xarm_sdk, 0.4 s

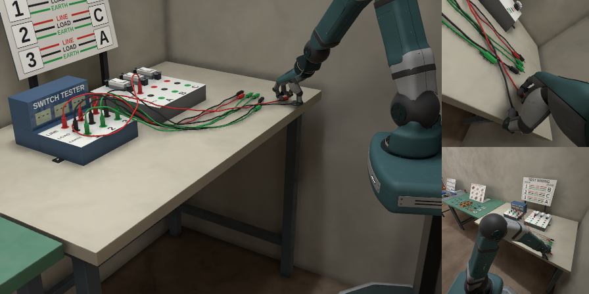R 361 -408 3, -11 -13 -99, 75 -66 1, 22, tips 17 24 107, 16 78 109, 6 44 74. Base. Camera 373 1338 667, 11 -90 -43, -99 -12 -1
arm.set_servo_cartesian([360.7, -407.8, 3.3, 179.7, 9.8, 48.4])
arm.set_gripper_position(191)
arm.move_thumb(16.9, 24.0, 106.5)
arm.move_index(15.7, 77.6, 108.9)
arm.move_middle(6.1, 43.6, 74.2)
base.move(0.0, 0.0, 0.0)

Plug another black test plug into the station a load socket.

arm.set_servo_cartesian([337.0, -406.8, 18.9, 180.3, 7.6, 43.5])
arm.set_gripper_position(174)
arm.move_thumb(16.7, 23.5, 106.6)
arm.move_index(16.7, 71.9, 107.7)
arm.move_middle(5.7, 43.7, 74.1)
